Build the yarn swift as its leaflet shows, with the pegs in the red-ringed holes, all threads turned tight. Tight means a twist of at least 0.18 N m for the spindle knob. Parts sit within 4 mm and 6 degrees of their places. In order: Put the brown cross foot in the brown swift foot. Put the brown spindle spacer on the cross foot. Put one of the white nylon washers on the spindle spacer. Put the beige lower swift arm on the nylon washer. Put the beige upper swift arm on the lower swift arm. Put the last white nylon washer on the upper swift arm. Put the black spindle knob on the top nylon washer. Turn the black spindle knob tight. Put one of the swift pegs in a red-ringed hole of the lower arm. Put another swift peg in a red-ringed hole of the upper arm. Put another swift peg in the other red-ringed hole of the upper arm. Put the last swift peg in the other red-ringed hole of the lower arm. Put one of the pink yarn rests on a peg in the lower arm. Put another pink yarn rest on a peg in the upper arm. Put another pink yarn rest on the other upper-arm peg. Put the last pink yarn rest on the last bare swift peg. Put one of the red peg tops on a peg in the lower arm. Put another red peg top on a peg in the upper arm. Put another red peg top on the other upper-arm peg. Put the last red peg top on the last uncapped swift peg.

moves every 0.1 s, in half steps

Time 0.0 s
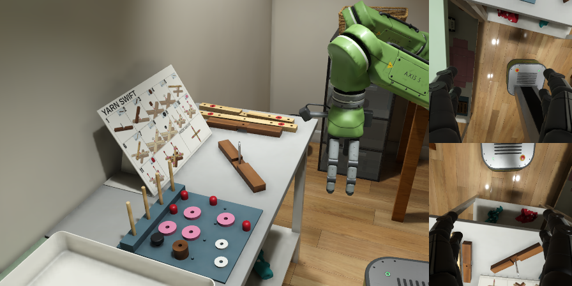C530 R596624514500600500477500403126t518426647i518574647m482574647r482426647e668586526 L563617421500600500524500597126t518574647i518426647m482426647r482574647e635583429

R502500501 L502498501
B503501499
B511502496
B523504492
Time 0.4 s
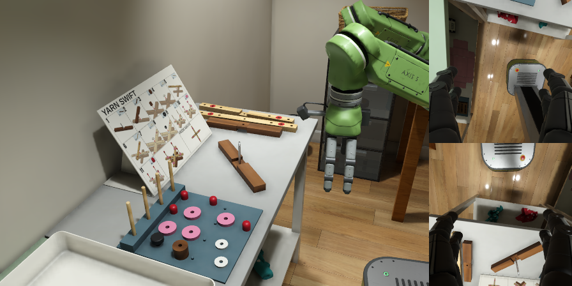C530 R594624515499600500476500403126t518426647i518574647m482574647r482426647e666586526 L561617422499600500524500597126t518574647i518426647m482426647r482574647e633583429

B534506487
B543509484
B549510482
B554510481
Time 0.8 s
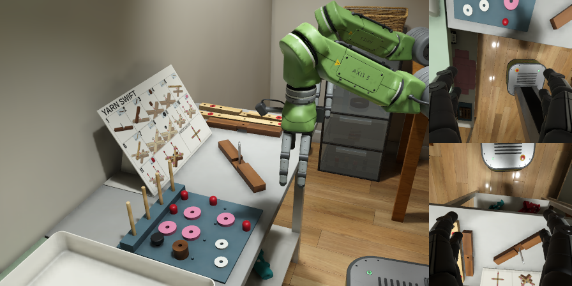C530 R576625520500600500471500404126t518426647i518574647m482574647r482426647e651586528 L538617429500600500529500596126t518574647i518426647m482426647r482574647e613583433

B555510480
B553510480
B548509482
B542508484
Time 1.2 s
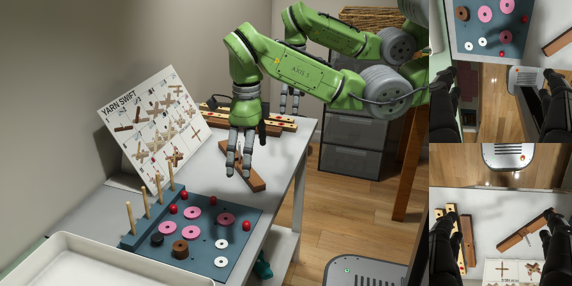C530 R556625528500600500466500406126t518426647i518574647m482574647r482426647e631586531 L513618439500600500534500594126t518574647i518426647m482426647r482574647e588583438

B534506487
B523504491
B512502496
hold
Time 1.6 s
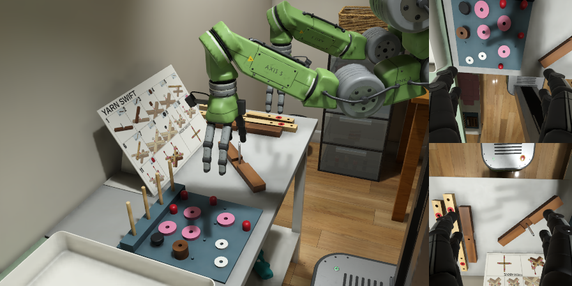C530 R548625531500600500464500407126t518426647i518574647m482574647r482426647e622586533 L503618443500600500537500593126t518574647i518426647m482426647r482574647e577582442

hold
hold
hold
hold
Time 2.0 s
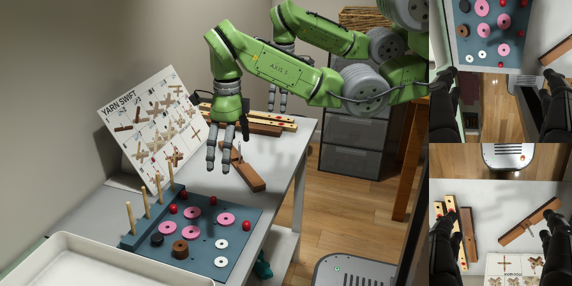C530 R550624531500600500464500407126t518426647i518574647m482574647r482426647e622586533 L505617443499600500537500593126t518574647i518426647m482426647r482574647e576583442

hold
hold
hold
hold
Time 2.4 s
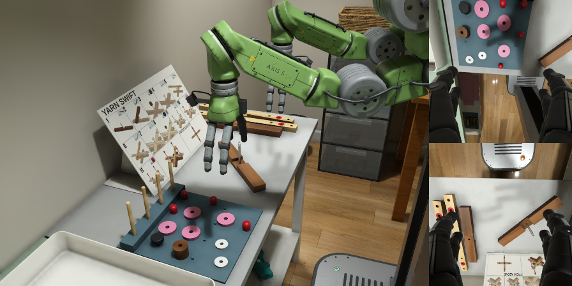C530 R549625531500600500464500407126t518426647i518574647m482574647r482426647e622586533 L504617443500600500537500593126t518574647i518426647m482426647r482574647e576583442

hold
R493508514t500503500i500497500m500497500r500503500 L490514492500498500500t500497500i500504500m500504500r500497500
R478518533t500509500i500491500m500491500r500509500 L474532482500496500500t500491500i500509500m500509500r500491500
R465528551t500512500i500488500m500488500r500512500 L459550471500494500500t500488500i500512500m500512500r500488500
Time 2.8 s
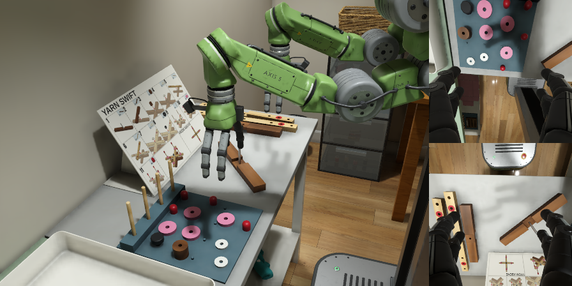C530 R546627536500600500464500407119t518432647i518568647m482568647r482433647e620588533 L501622441500600500535500594119t518568647i518433647m482433647r482568647e574585441

R456536565500502500500t500510500i500489500m500489500r500511500e479516505 L448564461500490500500t500489500i500511500m500511500r500489500e461528490
R448542575t500507500i500489500m500489500r500511500e482502509 L442574454499488502500t500492500i500511500m500511500r500489500e458520487
R446544581t500506500i500489500m500489500r500511500 L439576451499486502500t500494500i500511500m500511500r500489500
R447544583502502501500t500505500i500489500m500489500r500511500 L439578451499486504500t500495500i500511500m500511500r500489500
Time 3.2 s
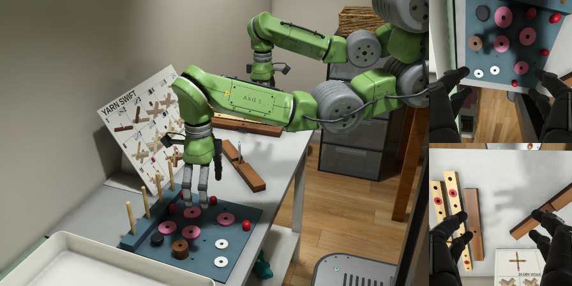C530 R536635549501600499463500407098t518442647i518556647m482556647r482444647e610589537 L490636432501600500527499596097t518558647i518444647m482444647r482556647e564590439

R445546583t500506500i500489500m500489500r500511500 L438578453499488504500t500495500i500511500m500511500r500489500
R445546583501502503500t500507500i500489500m500489500r500511500 L441574456499488504500t500493500i500511500m500511500r500489500
R445546583501502503500t500508500i500489500m500489500r500511500 L448564461499488502500t500492500i500511500m500511500r500489500
R445546583501502503500t500509500i500489500m500489500r500511500 L464546470t500491500i500512500m500512500r500488500
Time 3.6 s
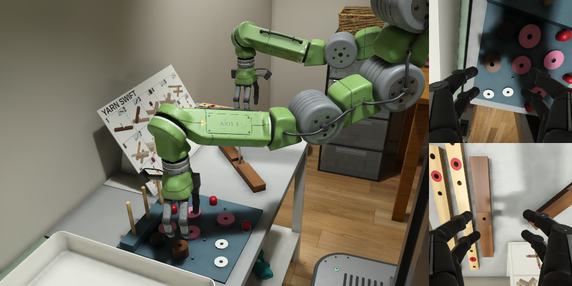C530 R523647569501600499461500408074t518451647i518541647m482541647r482459647e597591544 L476653422502600501518499598074t518549647i518459647m482459647r482541647e552593435

R447544583501502503500t500509500i500495500m500495500r500505500 L479528480499498504500t500491500i500512500m500512500r500488500
R452540576t500509500i500495500m500495500r500505500 L493512491t500491500i500510500m500510500r500489500
R460534566503502503500t500508500 L501502498t500492500i500505500m500505500r500495500
R471524547t500502499i500494499m500494499r500506499 Lt500489500i500504500m500504500r500496500
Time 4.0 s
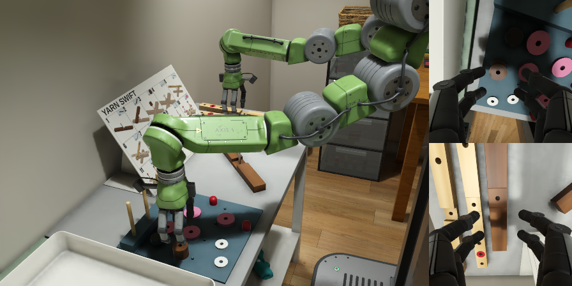C530 R513655584501600499460500408058t518462647i518535647m482535647r482465647e584590553 L473656420500600500518500598053t518538647i518469647m482469647r482531647e550594433

R481516529t500513497i500477494m500477494r500523494 Lt500496499i500507498m500507498r500493498
R491508514t500504500i500499500m500499500r500501500 Lt500486496i500523493m500523493r500477493
Rt500511499i500490498m500490498r500510498 Lt500496500i500499500m500499500r500501500
Rt500497501i500511502m500511502r500489502 Lt500492499i500506499m500506499r500495499
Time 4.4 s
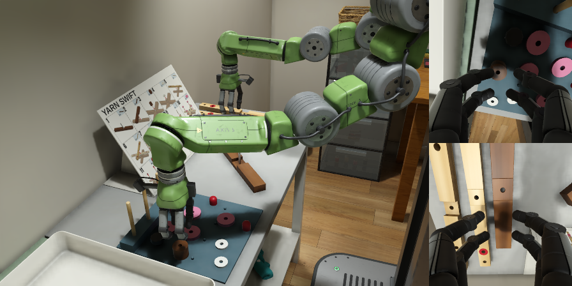C530 R510657587500600500460500408038t518470646i518525645m482525645r482475645e581589556 L473656420500600500517500598031t518527645i518480644m482480644r482520644e550594434

Ri500508501m500508501r500492501 L502498501t500502502i500488503m500488503r500512503
hold
hold
R504498501
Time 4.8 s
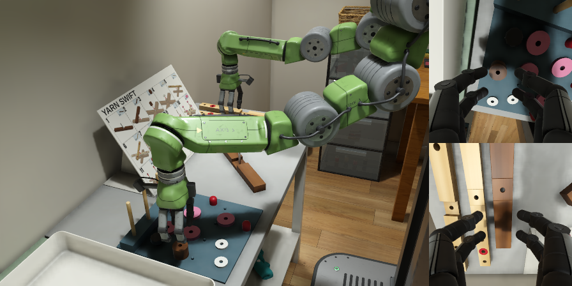C530 R510657587500600500460500408051t518466646i518533646m482533646r482467646e581589555 L473656420500600500517500598041t518528647i518472646m482472646r482528646e550594434

L504496501
hold
hold
hold
R499514496t500502500i500497500m500497500r500503500
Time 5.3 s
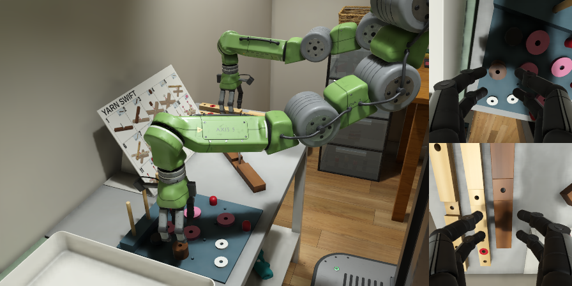C530 R511657587500600500460500408052t518466646i518534646m482534646r482466646e581589555 L474656421500600500517500598041t518529647i518471646m482471646r482529646e550594434

R499530491t500508499i500488498m500488498r500512498
R499538491t500502500i500497500m500497500r500503500
R498538493t500509498i500487497m500487497r500513497
R499534496t500498501i500505501m500505501r500495501
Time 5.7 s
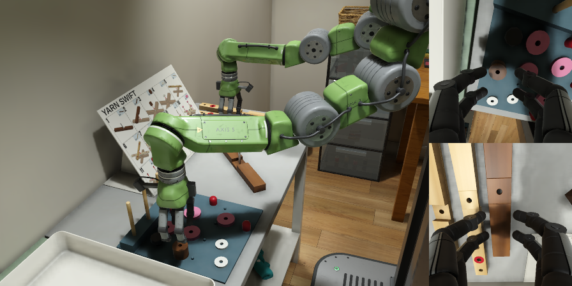C530 R510663586500600500460500408040t518471646i518527646m482527646r482473646e580590555 L474656421500600500517500598041t518529647i518471646m482471646r482529646e550594434

R501526498
R503522499
R504518499
R502510501t500499500
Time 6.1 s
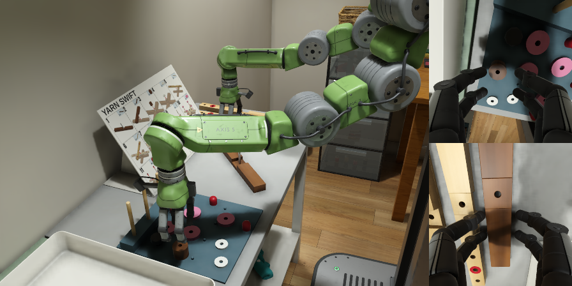C530 R510669585500600500460500408046t518469647i518531646m482531646r482469647e580591555 L474656421500600500517500598041t518529647i518471646m482471646r482529646e550594434

hold
hold
hold
Rt500497500i500503500m500503500r500497500
R504498501
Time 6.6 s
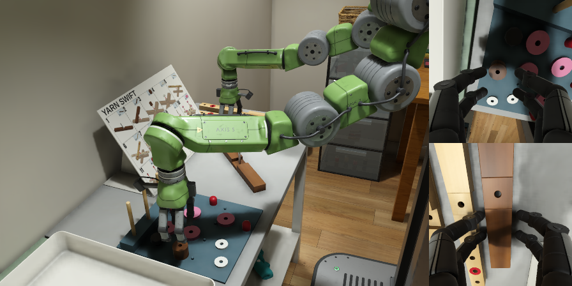C530 R510670585500600500460500408049t518467647i518532647m482532647r482468647e580592555 L474656421500600500517500598041t518529647i518471646m482471646r482529646e550594434

hold
R505498504
hold
hold
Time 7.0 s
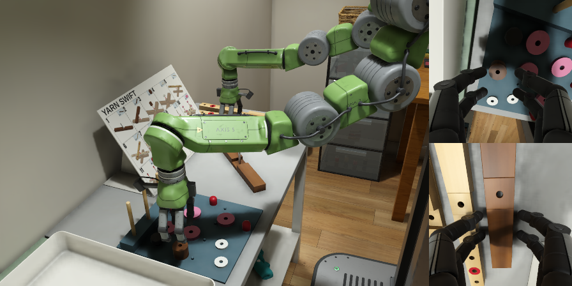C530 R510670586500600500460500408052t518466647i518534646m482534646r482466646e580592556 L474656421500600500517500598041t518529647i518471646m482471646r482529646e550594434

hold
R502492501t500503500i500496500m500496500r500504500
R503484499t500511498i500485497m500485497r500515497
R501486496t500503500i500497500m500497500r500503500
R499496496t500499500i500502500m500502500r500498500
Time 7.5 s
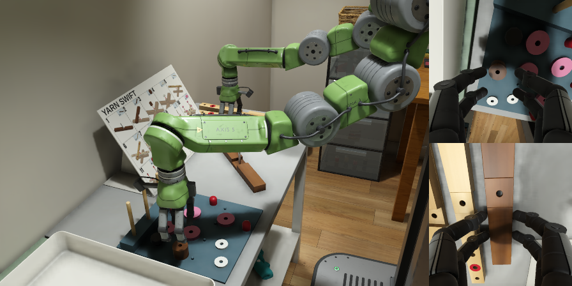C530 R510668586500600500460500408036t518473646i518525645m482525645r482475645e580591555 L474656421500600500517500598041t518529647i518471646m482471646r482529646e550594434

R501504496
R503508499r500496501
R502514501
R502516501
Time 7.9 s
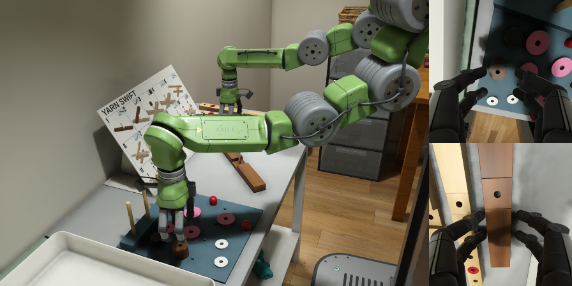C530 R510669585500600500460500408046t518469646i518531646m482531646r482469646e579592555 L474656421500600500517500598041t518529647i518471646m482471646r482529646e550594434

R504512499
R504504499
hold
hold
Rt500505500i500495501m500495501r500506500
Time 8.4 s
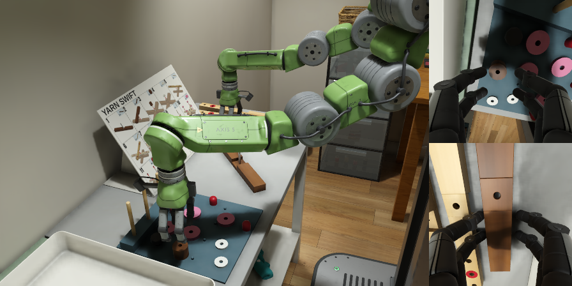C530 R510672585500600500460500408047t518469646i518532646m482532646r482469647e579592555 L474656421500600500517500598041t518529647i518471646m482471646r482529646e550594434

Rt500511500i500490501m500490501r500512500
R502498501t500512500i500489500m500489500r500512500
Rt500504499i500493498m500493498r500508498
Rt500516493i500474489m500473489r500524489
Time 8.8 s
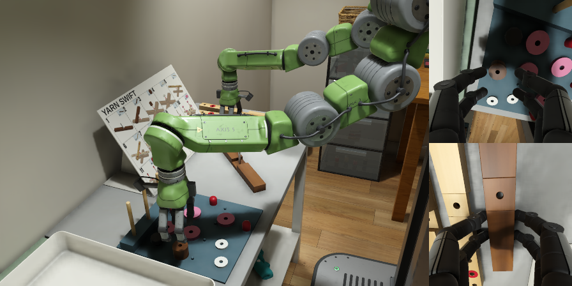C530 R510672585500600500460500408036t518475647i518527647m482527647r482475648e579592555 L474656421500600500517500598041t518529647i518471646m482471646r482529646e550594434

Rt500528486i500458477m500457477r500540477
R502488501t500533483i500455474m500454473r500545473
R502470501m500455475r500544475
R503448499500498500500t500531485
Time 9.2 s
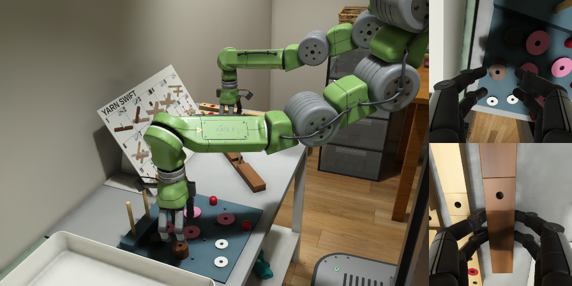C530 R510670585500600500460500408033t518476646i518525646m482525646r482476646e580592555 L473656421500600500517500598041t518529647i518471646m482471646r482529646e550594434

R503426497498494499500
R508410488498486499500m500455475
R513404475500478500500
R522416455500472500500
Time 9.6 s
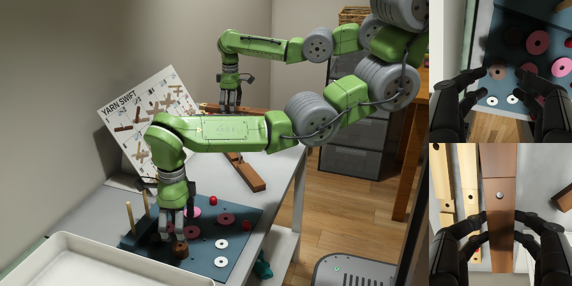C530 R510655583499600500467500406033t518476646i518525646m482525646r482476646e583589553 L474656421500600500517500598041t518529647i518471646m482471646r482529646e550594434

R530438432499470497500
R532464414499470497500
R526484403499470497500
R508494399499470497500
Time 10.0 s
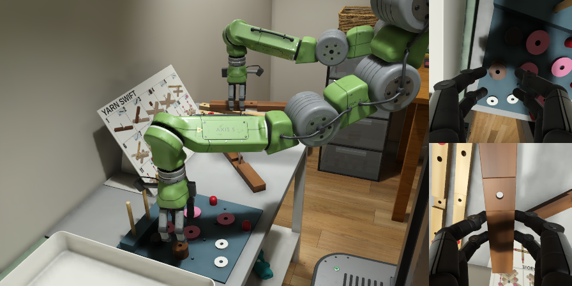C530 R516643566499600500490500401033t518476646i518525646m482525646r482476646e591590545 L474656421500600500517500598041t518529647i518471646m482471646r482529646e550594434

R486498400499470497500
R464498403498470499500
R449498410498470499500
R448498414498470499500
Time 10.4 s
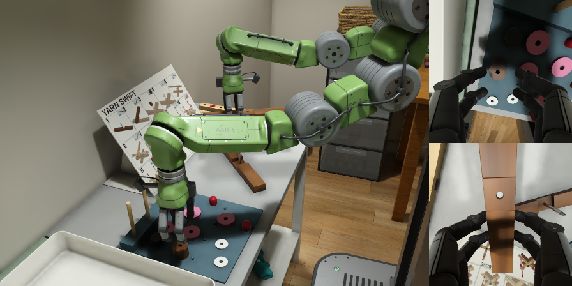C530 R509643545500600500512500401033t518476646i518525646m482525646r482476646e586588538 L474656421500600500517500598041t518529647i518471646m482471646r482529646e550594434

R453496411498470499500
R464494411499474502500e459492466 Le498498499
R475494419499478502500
R487496436500484500500
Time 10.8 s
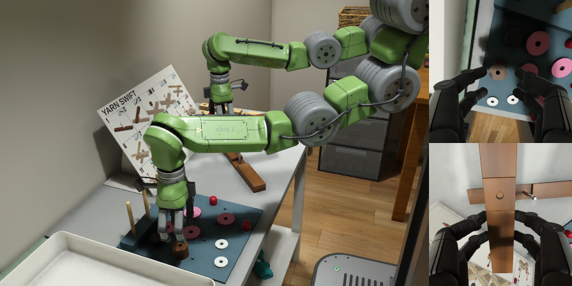C530 R501643526500600500531500405033t518476646i518525646m482525646r482476646e578586531 L473656420500600500518500598041t518529647i518471646m482471646r482529646e550594434

R494496456
R498496476
R501498492497498501500
hold
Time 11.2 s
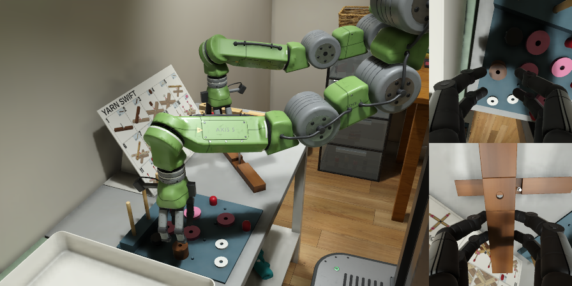C530 R499643520500600500535500406033t518476646i518525646m482525646r482476646e576585528 L473656420500600500517500598041t518529647i518471646m482471646r482529646e550594434

R504498501500500500500
hold
hold
R508500490
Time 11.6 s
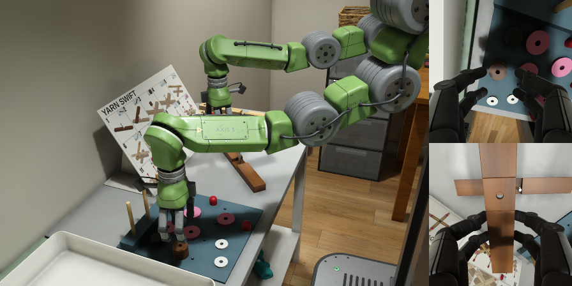C530 R499643520500600500535500406033t518476646i518525646m482525646r482476646e576585528 L474656421500600500518500598041t518529647i518471646m482471646r482529646e550594434

R512504477501502498500
R516508465499502496500
R520512462499502496500
R514518473
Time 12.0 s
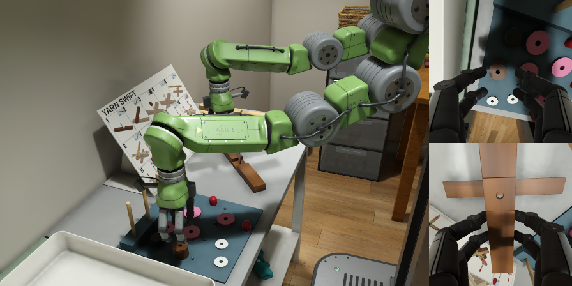C530 R501645514502600500534499406033t518476646i518525646m482525646r482476646e577585525 L474656421500600500517500598041t518529647i518471646m482471646r482529646e550594434

R508522488501500498500
R505522498
R504522501
R501520503
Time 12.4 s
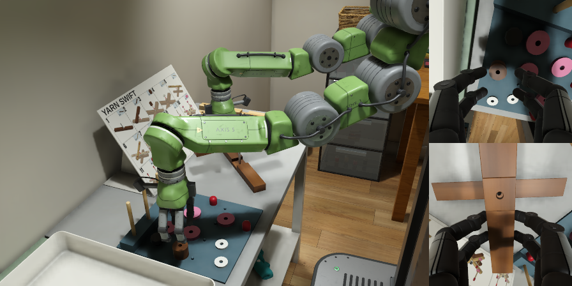C530 R503650511503600500534499406033t518476646i518525646m482525646r482476646e578587524 L474656420500600500517500598041t518529647i518471646m482471646r482529646e550594434

R501516503
R502510501
R502504501
R503500499
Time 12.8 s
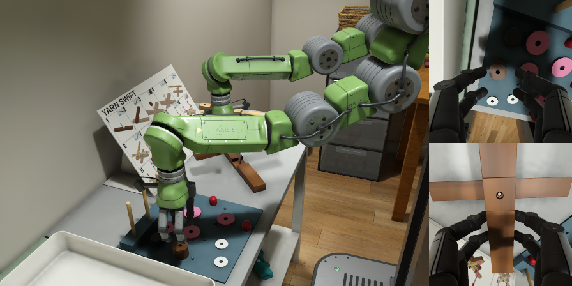C530 R502653512503600500534499406033t518476646i518525646m482525646r482476646e577588524 L474656421500600500517500598041t518529647i518471646m482471646r482529646e550594434

hold
R506498500
R508498503
hold
